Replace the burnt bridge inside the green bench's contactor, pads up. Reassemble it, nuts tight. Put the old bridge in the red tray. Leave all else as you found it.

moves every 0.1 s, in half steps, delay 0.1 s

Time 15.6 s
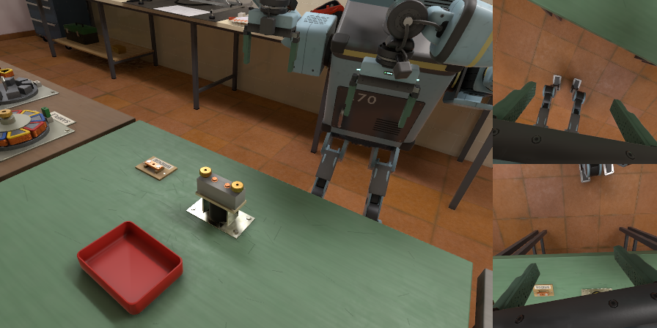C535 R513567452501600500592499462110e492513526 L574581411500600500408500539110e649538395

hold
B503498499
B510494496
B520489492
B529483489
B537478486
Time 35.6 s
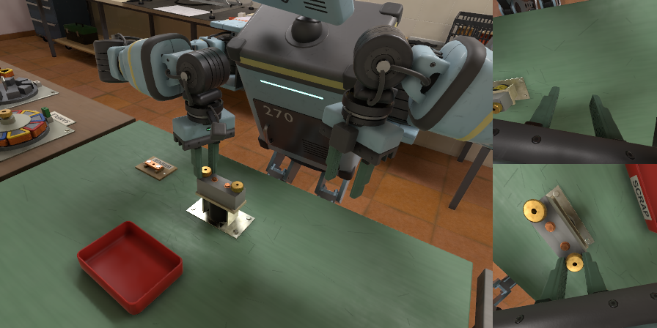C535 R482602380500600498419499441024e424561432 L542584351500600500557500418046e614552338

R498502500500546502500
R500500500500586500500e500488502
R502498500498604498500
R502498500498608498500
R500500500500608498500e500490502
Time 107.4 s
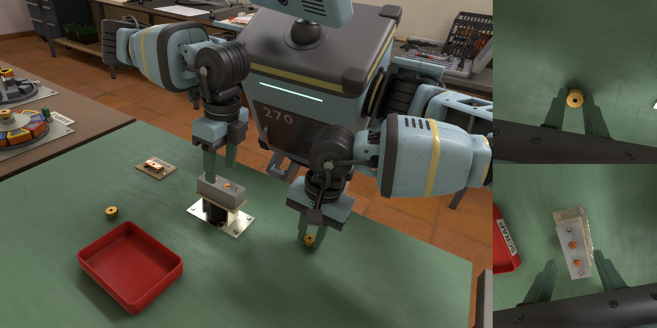C535 R491598374500600498555501584054e432550427 L535624355500600500418500557024e609554336

R502532498500498502500 L500512500
R502544498 L500512500
R500544500 L500506500502500500515
R500534500
R500522500
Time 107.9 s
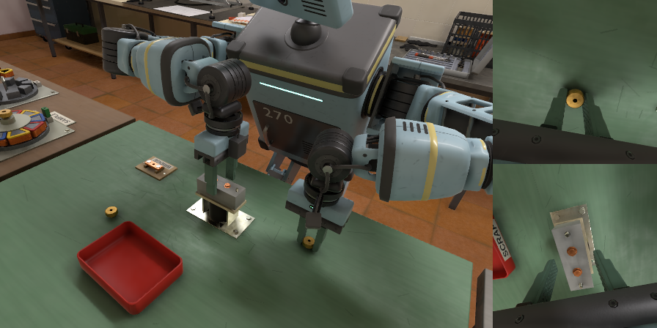C535 R491607374499600498554502584054e431556426 L535626355500600501418499557034e609556336

R500512500
hold
hold
R500498500500500500476
hold
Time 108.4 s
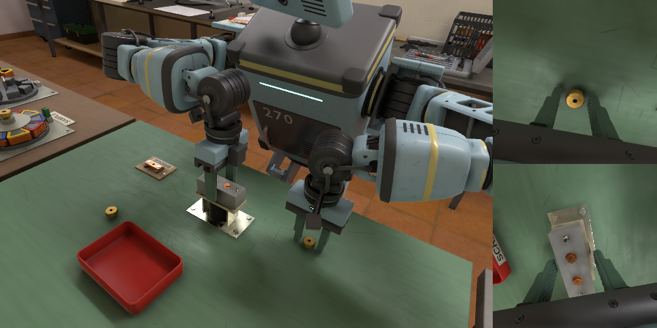C535 R491610374499600498554502584053e431557426 L535626355499600501418499557039e609556336

hold
hold
L500502500
hold
hold
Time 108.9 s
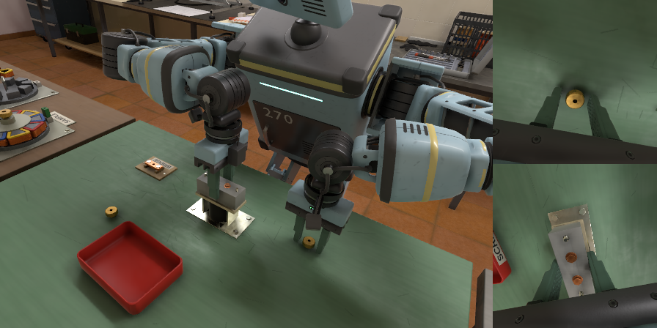C535 R491609374499600498554502584036e431557426 L535626355499600501418499557039e609556336

R500500500500500500490
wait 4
R500484500 L500482500
R500462500 L500464500
R498440502e503466506 L494448503500506500500
R494428503e503458510 L485442506500512500487
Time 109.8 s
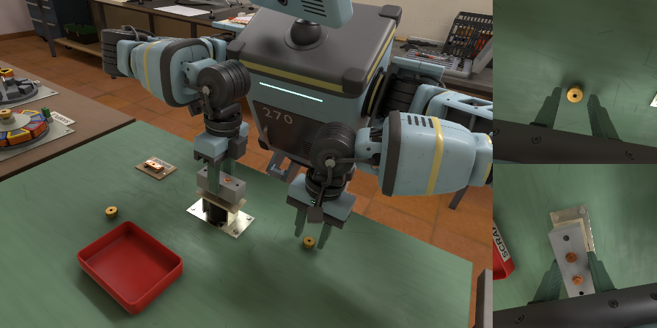C535 R491602374499600498554502584036e432553426 L535619355499600501419499558039e609553336

R475442507e491470519 L479450509500522500500
R450464511e475484531 L470464512500532500500
R425486518 L468474514500536500500
R406496523 L466472513500538502500
R395502526 L466472513500538500500e464482501
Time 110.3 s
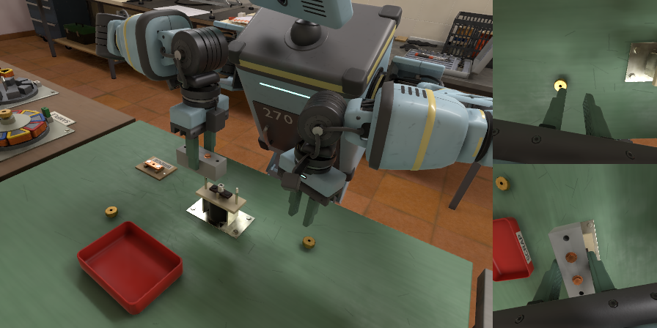C535 R475594378499600498554502584036e423550436 L527609358499600501439499579026e602548336

R395506526 L468474514498538500500e463480503
R402526523500500500500 L468476514498538500500e463484503
R412548520 L468476514500538500500
R423566517 L466476513500536500500
R433576515 L466478515500536500500
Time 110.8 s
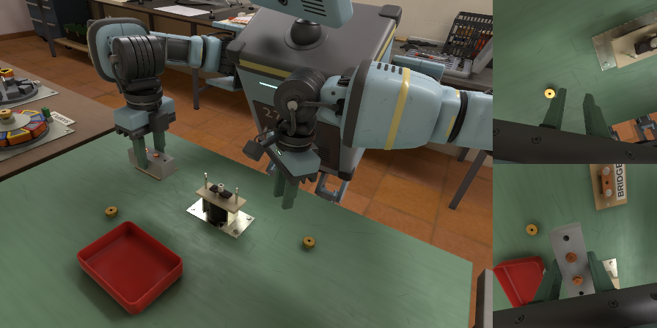C535 R449604383499600498554502584036e412558453 L518602362500600500471500596026e591544337

R454576510e484532530 L464482515500536502500
R475570507 L462486515500538502500
R492552503 L462490515500538500500
R498536500 L459494517500536500500
R500518500 L459498517500536500500
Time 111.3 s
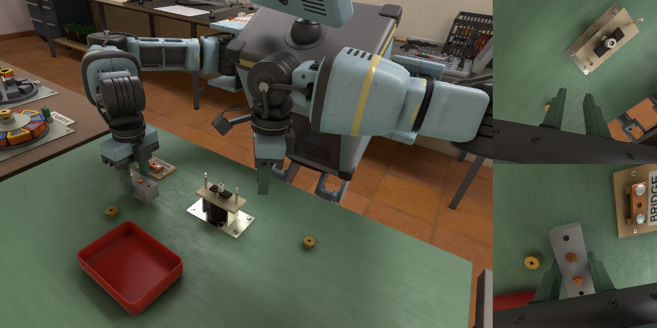C535 R443620385499600498554502584036e409566457 L507598367499600501506499600026e580544338

R500510500 L459498517500536500500e458496510
L459496517500538502500
L459496517500538502500
L459498517500536500500
L460498515500534500500
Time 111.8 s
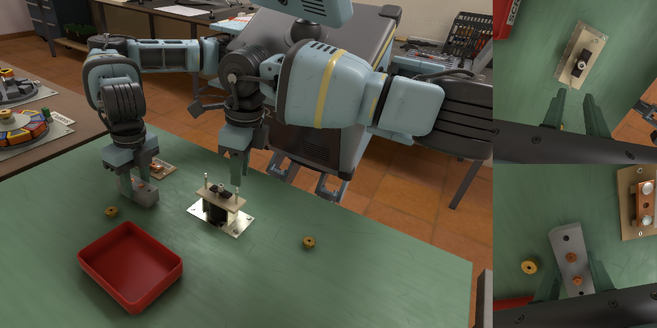C535 R442622385499600498554502584036e409567457 L496597371500600501541499591026e567544341

L466498513500526502500
L472498512500518502500
L481498509
L489500505
L496500501500500500500
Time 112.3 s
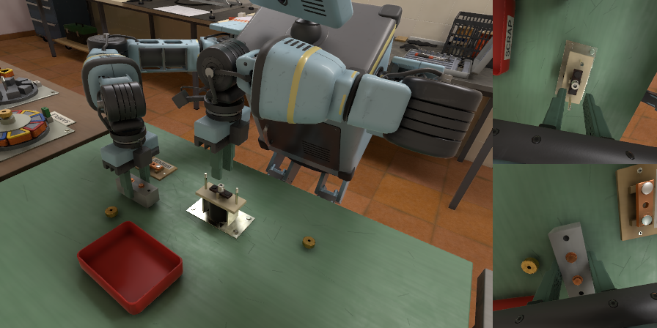C535 R442622385499600498554502584036e409567457 L489597374499600501554500584026e561545344

hold
hold
R500506500 L502514500
R500512500 L502528500
R500510500 L500538500e501512496
R500506500500500500518 L500542502
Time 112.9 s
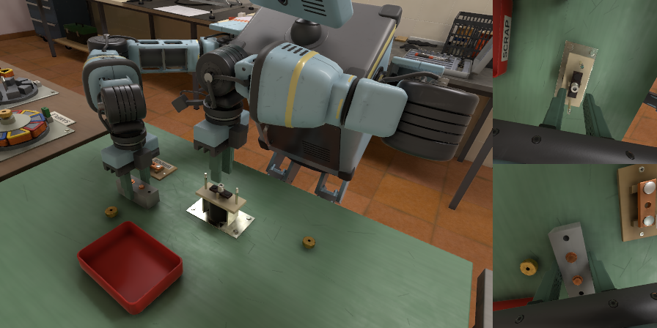C535 R442624385499600498554502584036e409568457 L489601374499600501554500584026e560548343

R500504500 L500534502498500500500
L500524500
L500514500
L500508500
hold
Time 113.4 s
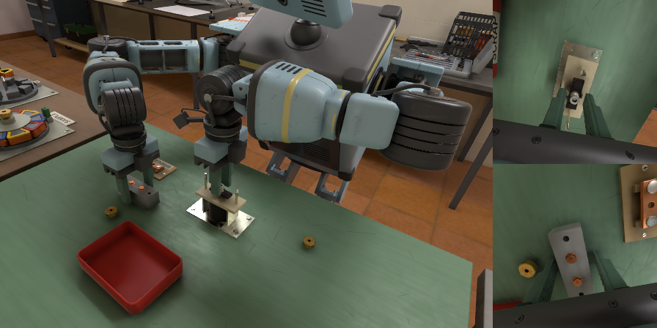C535 R442624385499600498554502584054e409568457 L489608374499600500554500584026e560550343

hold
L500500500500500500483
hold
hold
L500500500500500500496
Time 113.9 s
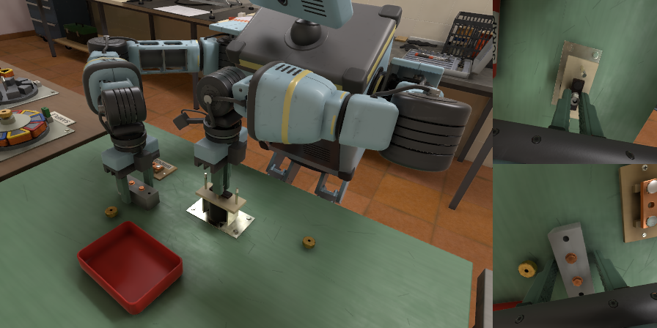C535 R442624385499600498554502584054e409568457 L489608374499600500554500584012e560550343

hold
L500500500500500500496
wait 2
L500484500
R500498500 L502466498
R502484500 L509452495
R502466500 L521452491
R506446499e503470496 L547466482e548482487
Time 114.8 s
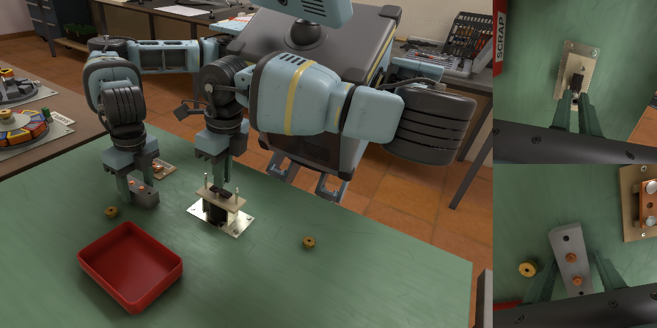C535 R443622385499600498554502584054e409567457 L490600373499600500554500584012e563546343

R517434496500500500476e507464491 L572486474e574490478
R544436490e514466474 L590496466e590500474
R567444483e522470457 L596500461e600510476
R582448477e530468446 L601500460e607508483
R588454476e537470440 L600502462e606512491
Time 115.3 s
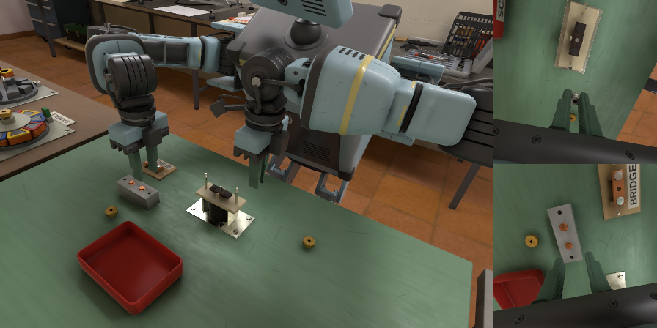C535 R453606382499600498554502584030e414557448 L512597365499600500554501584012e588547337

R594466475e541474437 L598500461e609516497
R596480475e547480436 L594500463e604516505
R599490473e552486435 L583500467
R594498475e553490439 L566502475
R582502479e550490448 L547500480
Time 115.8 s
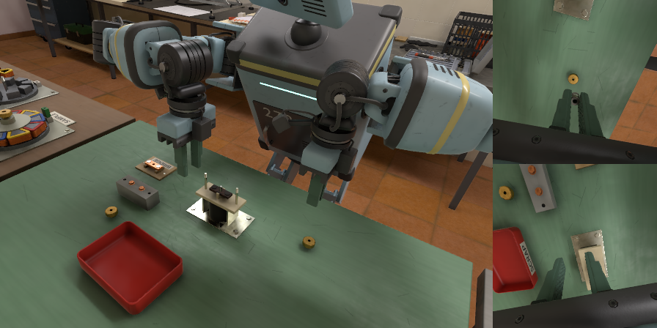C535 R480599376499600498554502584030e427552431 L537598355499600500554500584012e614551338

R565502483 L530498486
R546502488 L517500492500500500500
R529502492 L508502497
R517502496
R508502497 L500500500
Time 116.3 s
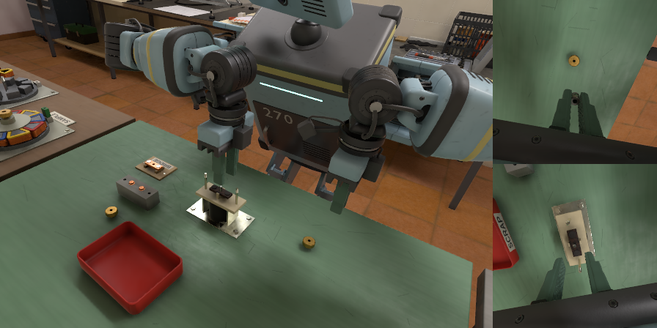C535 R494599372499600498554502584030e435551424 L544598352499600500554500584012e620552339

hold
hold
hold
R500512500
R500528500
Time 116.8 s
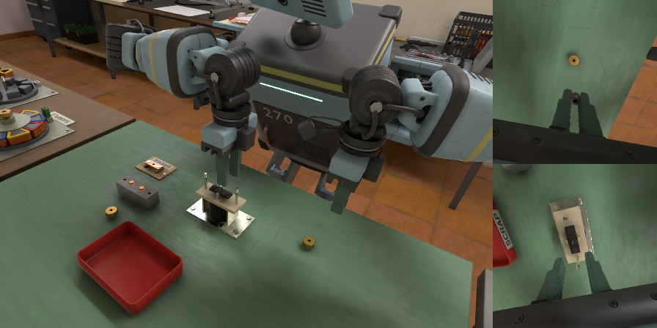C535 R495600372499600498554502584030e435552423 L544598352499600500554500584012e620552339

R498540500
R498542502
R500534502
R500522500
R500514500
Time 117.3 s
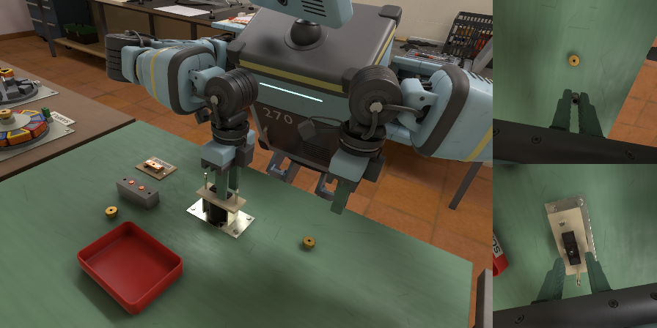C535 R495610372500600498554502584030e434557423 L544598352499600500554500584012e620552339

R498508500
hold
R500500500
R502500500500500500480
hold
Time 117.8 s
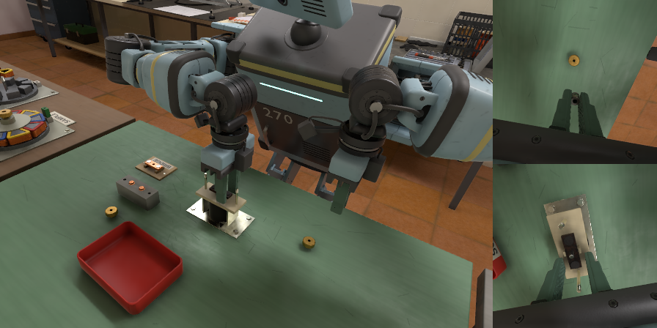C535 R495611372499600498554502584025e434558423 L544598352499600500554500584012e620552339

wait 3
R500500500500500500494
hold
hold
R500484500
R498466498
R497452495e508468501
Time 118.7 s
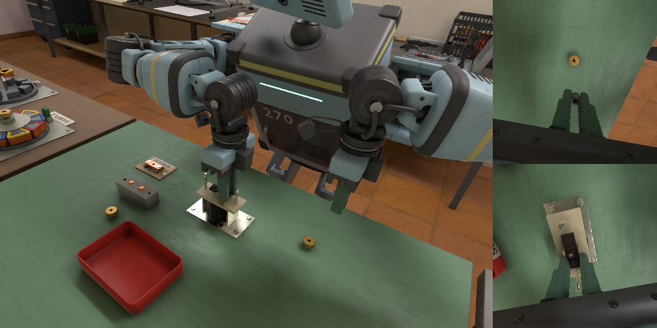C535 R495608372500600498554502584015e434556423 L544598352499600500554500584012e620552339

R489446490
R471458478
R451480463
R432496450
R421504441
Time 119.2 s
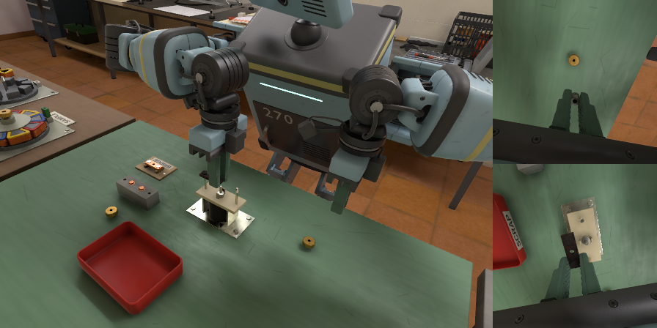C535 R487599366500600499554501584015e434553424 L544598352499600500554500584012e620552339

R422518439e500508498
R425534443
R427542443
R431544446
R442538454498500502500
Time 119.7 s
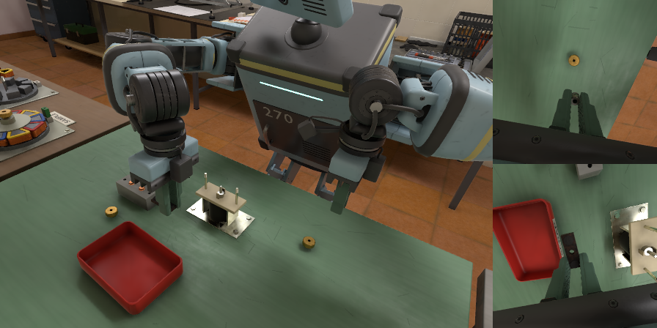C535 R466606350500600499554501584015e436558421 L544598352499600500554500584012e620552339

R453530463
R467522475
R478514483
R489508490
R495504495
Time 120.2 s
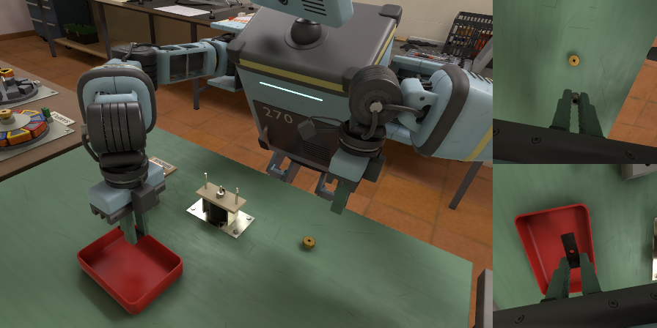C535 R456613342499600499554502584015e438562419 L544598352499600500554500584012e620552339

hold
hold
hold
R505514497
R509530493
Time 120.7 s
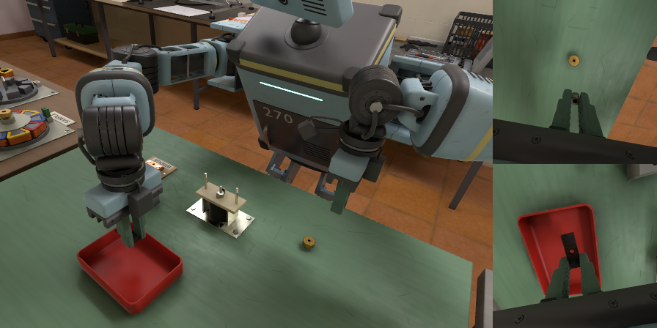C535 R456614341499600498554502584015e439563418 L544598352499600500554500584012e620552339

R509546493e505518497
R507550495e505522493
R506542497e502522498
R502528498e503512496
R500518500
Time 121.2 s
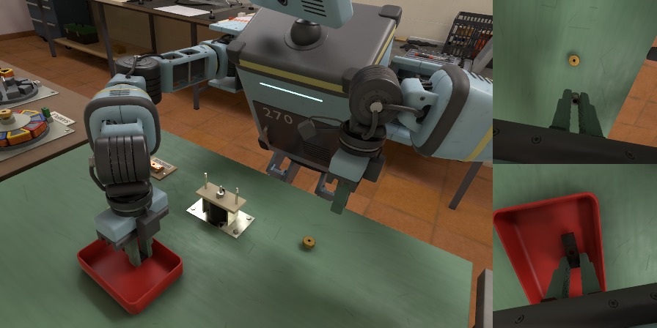C535 R458626340499600498554502584015e440568417 L544598352499600500554500584012e620552339

R500510500500500500515
hold
hold
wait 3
R502488502
R502470502
